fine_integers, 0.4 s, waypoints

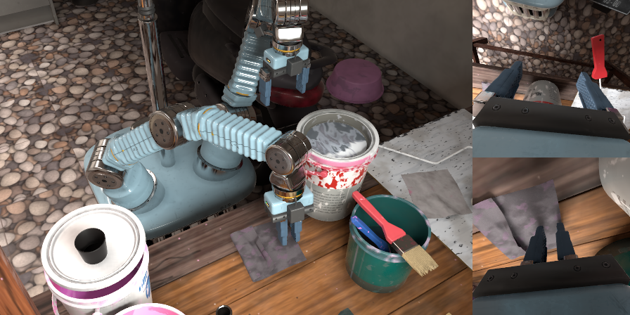R 589 56 23, 18 -3 -98, 17 98 0, 21. L 320 204 191, 0 0 -100, 0 100 0, 94. Camera 1104 -363 898, -63 35 -69, 49 87 -1
58866,5557,2273,2593,29481,-231,2061,32048,20393,19136,-2,-31404,7,9400

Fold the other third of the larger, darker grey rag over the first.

58833,5579,1262,2466,29772,-233,2061,32056,20329,19145,-2,-31411,-9,9400
